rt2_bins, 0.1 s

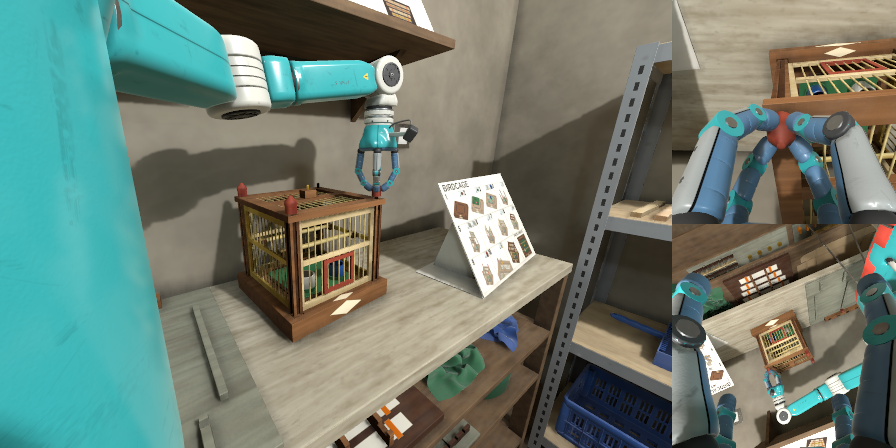R 368 -203 435, -15 62 -77, -39 68 62, 126, tips 0 -73 123, 72 0 123, 0 72 123, -72 0 123. L 539 505 271, 0 -1 -100, -71 -71 1, 15, tips 0 12 123, 14 0 122, 0 -17 122, -14 0 122. Base. Head 55 16. Camera 130 77 353, 55 79 -28, 82 -57 0

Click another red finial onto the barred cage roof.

0 128 128 128 128 128 128 0 128 128 128 128 128 128 128 128 128 128 128 128 128 128 126 128 128 128 254 128 124 124 124 128 122 128 133 121 132 128 122 128 128 128 128 128
